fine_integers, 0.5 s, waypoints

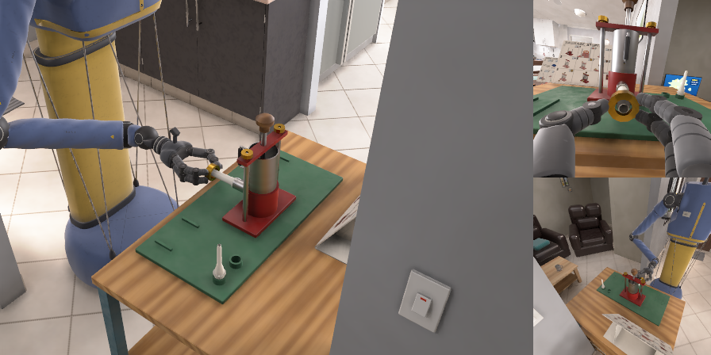R 666 -200 930, 100 -2 0, -2 -100 3, 41, tips 0 -32 176, 15 32 178, -15 32 178. Base. Camera 1561 -1261 2030, -42 65 -63, 82 58 5
66580,-20009,93042,21963,155,21968,4115,0,-3188,17573,1517,3196,17778,-1517,3158,17757,0,0,0

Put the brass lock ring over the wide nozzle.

72522,-20096,93199,20380,3077,20638,2578,0,-1384,16977,1517,1696,17378,-1517,1759,17362,1,6,1
